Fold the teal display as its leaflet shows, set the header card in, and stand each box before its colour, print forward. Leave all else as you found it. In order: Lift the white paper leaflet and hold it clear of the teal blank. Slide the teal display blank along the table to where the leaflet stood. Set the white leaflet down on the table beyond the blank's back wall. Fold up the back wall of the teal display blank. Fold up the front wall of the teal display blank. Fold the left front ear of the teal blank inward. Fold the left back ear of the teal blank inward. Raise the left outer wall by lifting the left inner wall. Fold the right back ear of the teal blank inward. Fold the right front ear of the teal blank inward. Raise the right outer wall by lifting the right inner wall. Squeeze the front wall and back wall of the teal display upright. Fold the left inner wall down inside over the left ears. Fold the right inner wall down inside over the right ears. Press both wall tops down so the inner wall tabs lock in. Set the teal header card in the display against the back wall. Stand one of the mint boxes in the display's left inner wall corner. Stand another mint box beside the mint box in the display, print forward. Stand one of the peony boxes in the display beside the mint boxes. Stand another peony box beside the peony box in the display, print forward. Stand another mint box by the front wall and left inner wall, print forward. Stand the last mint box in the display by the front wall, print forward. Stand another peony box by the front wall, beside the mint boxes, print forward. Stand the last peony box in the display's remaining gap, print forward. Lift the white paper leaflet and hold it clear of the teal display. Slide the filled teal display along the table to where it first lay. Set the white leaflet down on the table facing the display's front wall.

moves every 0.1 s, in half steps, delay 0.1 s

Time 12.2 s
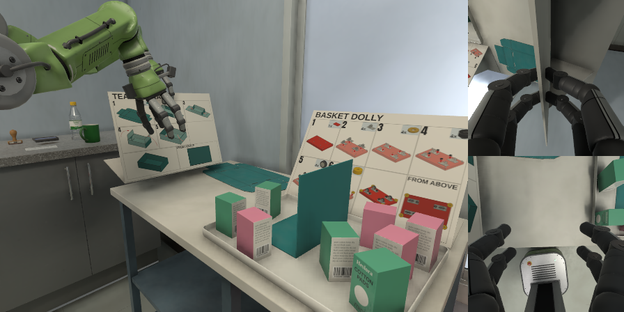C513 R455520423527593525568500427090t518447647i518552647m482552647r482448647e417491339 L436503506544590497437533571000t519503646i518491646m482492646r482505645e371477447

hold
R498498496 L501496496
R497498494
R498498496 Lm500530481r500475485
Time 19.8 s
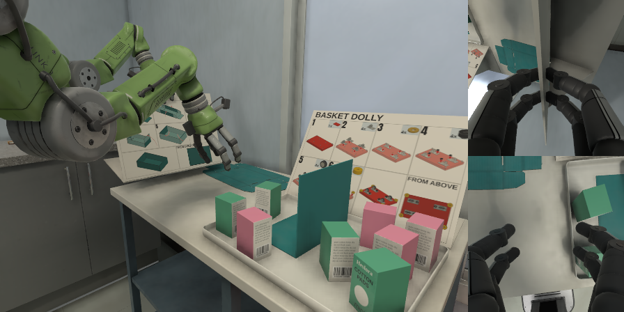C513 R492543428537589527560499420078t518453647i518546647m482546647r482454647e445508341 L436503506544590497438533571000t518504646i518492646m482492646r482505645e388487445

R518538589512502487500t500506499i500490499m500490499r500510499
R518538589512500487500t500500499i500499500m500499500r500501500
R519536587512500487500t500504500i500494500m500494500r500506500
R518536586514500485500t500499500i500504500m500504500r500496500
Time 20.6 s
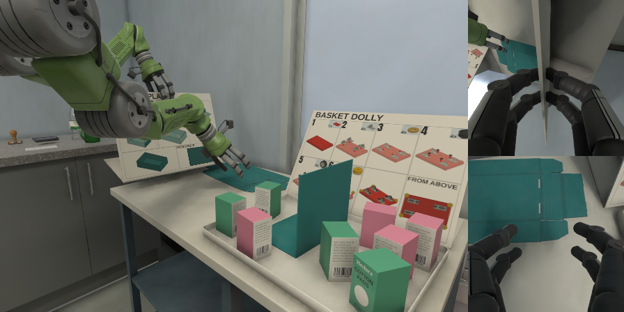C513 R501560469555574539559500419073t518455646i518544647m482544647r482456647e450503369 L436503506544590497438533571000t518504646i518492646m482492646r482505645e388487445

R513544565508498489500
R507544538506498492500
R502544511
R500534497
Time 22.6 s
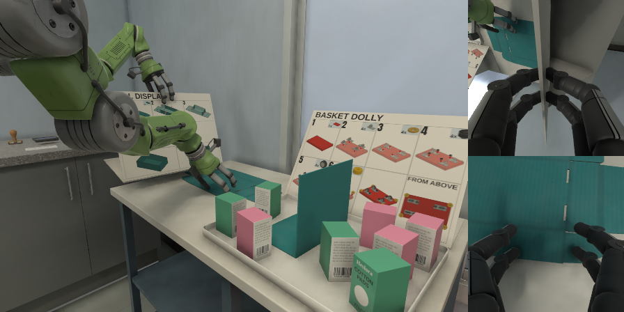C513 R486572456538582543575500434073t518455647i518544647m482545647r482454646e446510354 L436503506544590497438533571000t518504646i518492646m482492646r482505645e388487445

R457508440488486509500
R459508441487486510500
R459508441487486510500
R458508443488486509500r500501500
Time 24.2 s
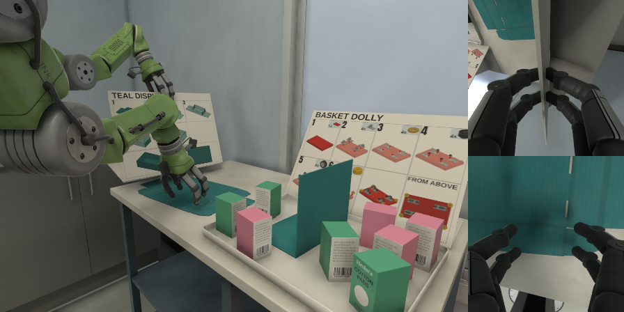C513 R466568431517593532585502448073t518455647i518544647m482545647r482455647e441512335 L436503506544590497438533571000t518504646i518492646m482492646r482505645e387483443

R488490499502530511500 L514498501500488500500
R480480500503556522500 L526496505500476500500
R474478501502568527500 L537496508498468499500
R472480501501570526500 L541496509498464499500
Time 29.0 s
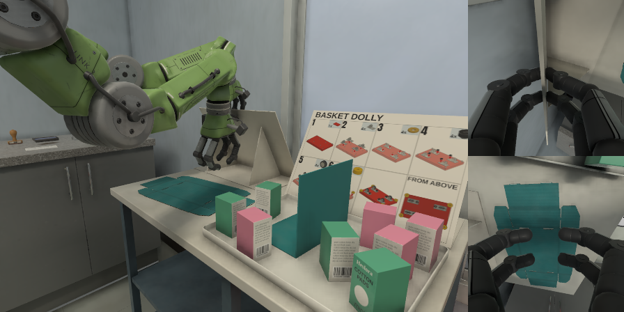C513 R489547427497598519438513423029t518477630i518522631m482523631r482477631e453506350 L500519504514582556432549445000t519504646i518491646m482493646r482506646e426486430

hold
hold
hold
R499498502 L497502498
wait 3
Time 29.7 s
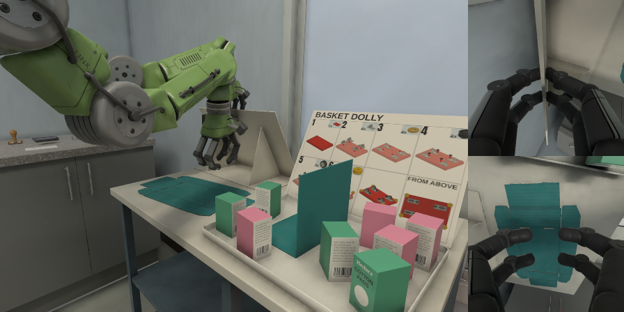C513 R489546427497598519438513423029t518477630i518522631m482523631r482477631e454506350 L500519504514582556432549445000t519504646i518491646m482493646r482506646e426486430

Lt500485492i500523487m500521489r500480490
Lt500503502i500509497m500506498r500500501
Lt500533508i500476507m500474507r500528507
Lt500556504i500443503m500446504r500551505
L498502499t500554499i500441500m500438499r500556500
Li500459494
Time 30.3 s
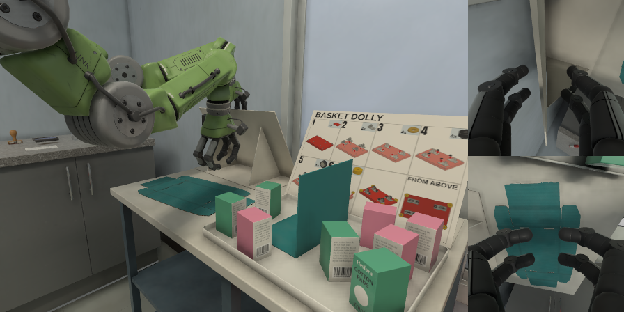C513 R489547427497598519438513423029t518477630i518522631m482523631r482477631e454506350 L499519504514582556432549445095t519555652i518445652m482447652r482550653e426486430

Lt500518495i500481495m500479494r500524494
Lt500511496i500492497
Lm500497499
L494488491t500489499i500505499m500505499r500496499
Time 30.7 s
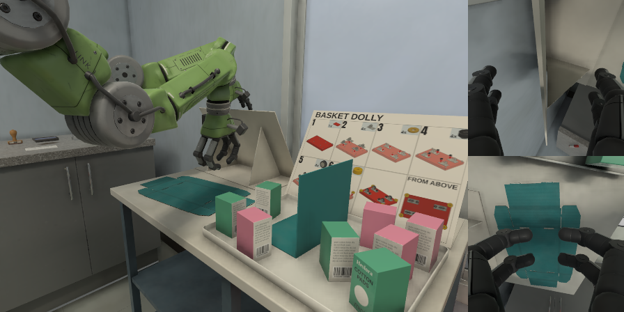C513 R489546427497598519438513423029t518477630i518522631m482523631r482477631e454506350 L500519504514582556432549445126t519574647i518426647m482426647r482573647e426486430

L492468477t500483500i500511500m500511500r500489500
L485454466499506504500t500487500i500512500m500511500r500489500
L474452465498518513500t500494500i500511500m500511500r500490500
L457464467495536526500t500497500i500511500m500511500r500490500
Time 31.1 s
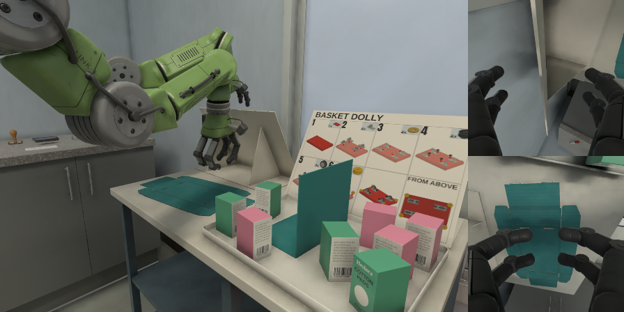C513 R489546427497598519438513423029t518477630i518522631m482523631r482477631e454506350 L496511498514583554427546449102t519557647i518440647m482439647r482560647e425487428

L440480473491558538500t500497500i500511500m500511500r500490500
L432496481487574543500t500496500i500511500m500511500r500490500
L431506485486578545500t500494500i500511497m500511497r500489499
L434516491486582542500t500493500i500511493m500512493r500489495
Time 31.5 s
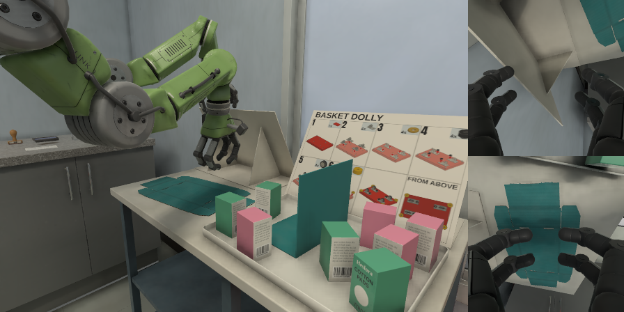C513 R489546427497598519438513423029t518477630i518522631m482523631r482477631e454506350 L483510493512590541402517492082t519552647i518454646m482454646r482548647e418488428

L438530496485584539500t500492499i500512486m500513487r500489489
L440542500486586535500t500492496i500512487m500512487r500488485
L443548502486586529500t500491493i500511491m500510491r500489489
L445550503484588525500t500491490i500510497m500510496r500490494
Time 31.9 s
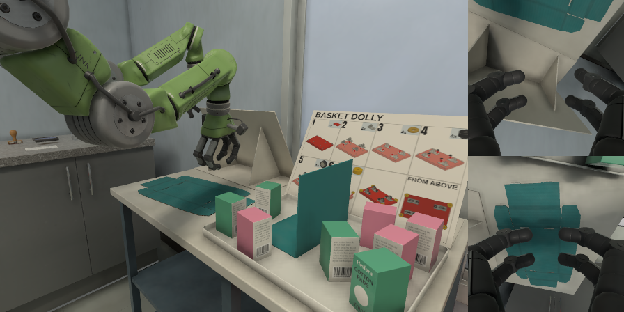C513 R489546427497598519438513423029t518477630i518522631m482523631r482477631e454506350 L470518492509597524416495554055t518541643i518470632m482470632r482531632e410489431

L446550502484588521500t500488488i500503499m500506499r500492498
L446550502484588518500t500490491i500504500m500504500r500495500
L445550503483590512500t500492495m500502500r500497500
L445552503483592510500t500496500i500501500m500501500r500499500
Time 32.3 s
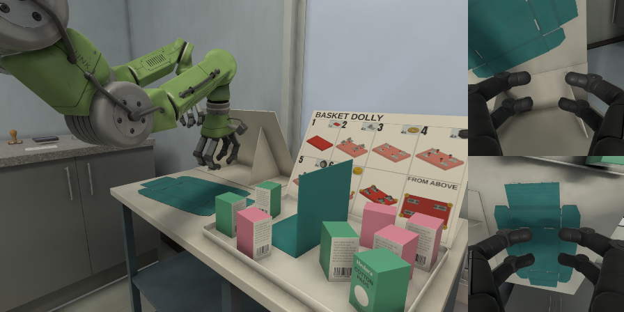C513 R489546427497598519438513423029t518477630i518522631m482523631r482477631e454506350 L458530493507600506469496595036t518528631i518476631m482476631r482524631e404488433

L446552502484592505500t500497498i500507497m500507497r500493497
L448548503483588500500t500498500i500501500m500501500r500499500
L449548501482586497500t500497499i500504499m500503499r500497499
L459538501485570496500t500498500i500498501m500497501r500503501
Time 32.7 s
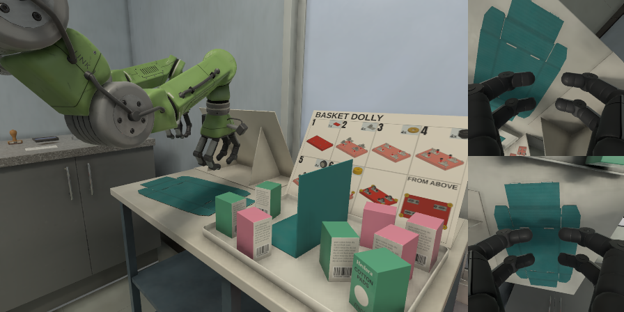C513 R489546427497598519438513423029t518477630i518522631m482523631r482477631e454506350 L446542493504599488536509593029t518524631i518479630m482480630r482521630e400487437

L473524500491544496500t500499500
L483514500495528496500
L487512498497522498500
L491506498497514498500
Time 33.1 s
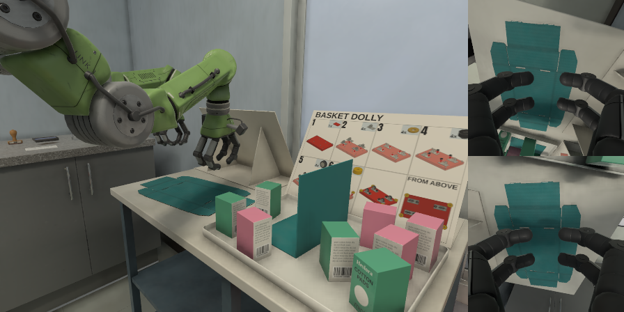C513 R489546427497598519438513423029t518477630i518522631m482523631r482477631e454506350 L442546494503598482560513579029t518523631i518478630m482477630r482523630e398486439

L495502496498506499500
hold
hold
R500500497
R500510497e502510501 L500508497e503502502
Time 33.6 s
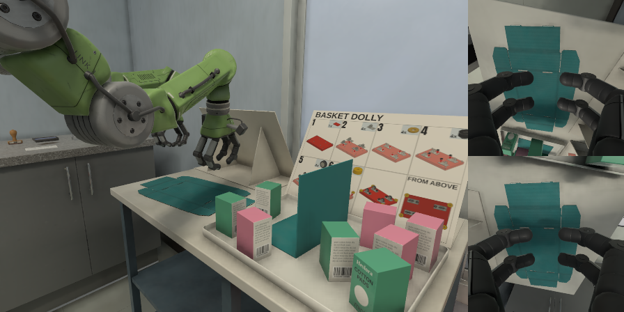C513 R489546427497598519438513423029t518477630i518522631m482523631r482477631e454506350 L441547493503598481562513577029t518523631i518478630m482477630r482523630e398486440

R500526497e500526500 L500524497e502518504
R500538497e500536500 L498540499e503534502
R500544497e500540500 L500544500e503540502
R498542499e500540500 L501542498e503540502
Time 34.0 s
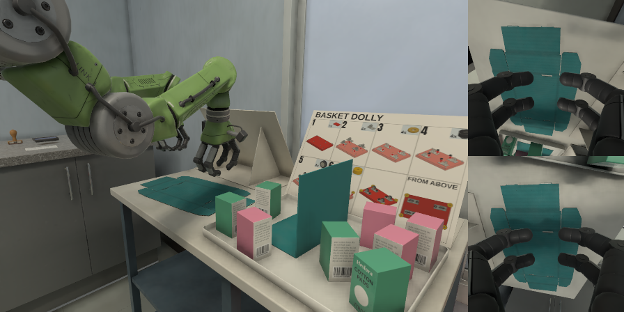C513 R489553427497598519438514423029t518477630i518522631m482523631r482477631e453513350 L441553493503598481562513578029t518523631i518478630m482477630r482523630e398493440

R498532499e500538503 L500532497e502536501
R500516497e502526504 L500514497e502524501
R500502497
hold
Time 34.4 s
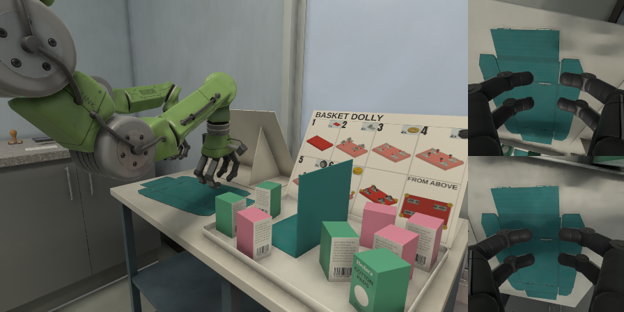C513 R489559427497598519438513423029t518477630i518522631m482523631r482477631e454519350 L442559494503598481562513578029t518523631i518478630m482477630r482523630e398498440

L497498498
hold
R500502497 L498500499
R500522497 L500520497
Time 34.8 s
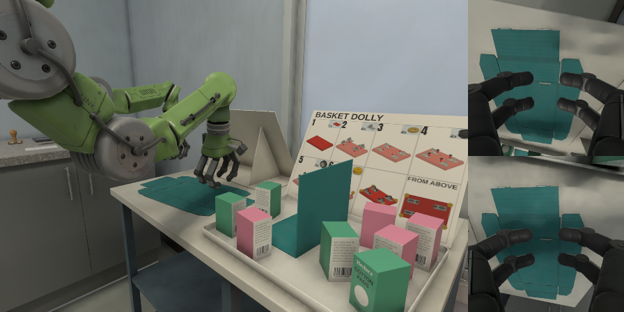C513 R489559427497598519438513423029t518477630i518522631m482523631r482477631e454519350 L441559493503598481562513578029t518523631i518478630m482477630r482523630e398498440

R497548498501500498500 L498548496499500502500
R497566498 L498566496
R498572499 L498572499
R500562497 L498562499
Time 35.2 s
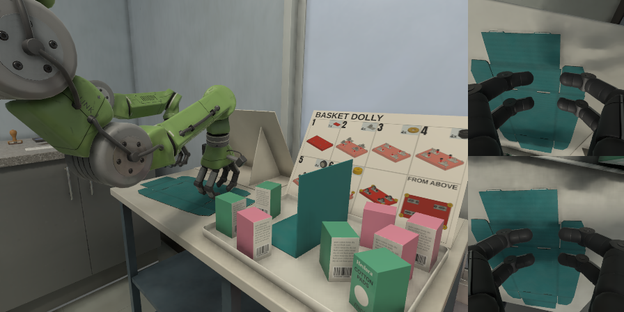C513 R489570427498598519438514422029t518477630i518522631m482523631r482477631e452521348 L441570493502598480562515577029t518523631i518478630m482477630r482523630e399502441

R500544497 L500542497
R500522500 L499520494
R498506503 L500506490
R496502505500496500500i500501501 L490504483500496500500
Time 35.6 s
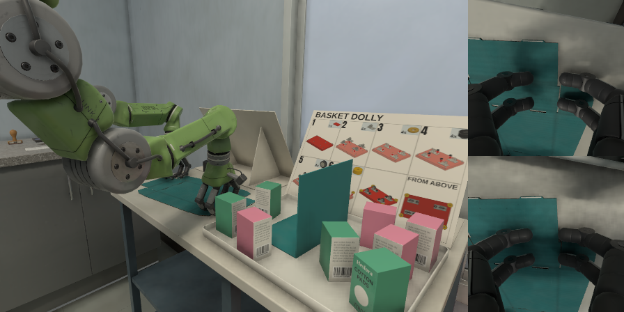C513 R489578427498598520438514423028t518477630i518522629m482523631r482477631e452522348 L441578493502598481562514577029t518522630i518478630m482477630r482523630e399504441

R498502506500490500500i500502502 L479504482500490500500
R498502503500486500500 L468502479500486500500
R496502502500486500500 L462502474499486502500
R496502502503486500500 L462502474497486500500t500501502
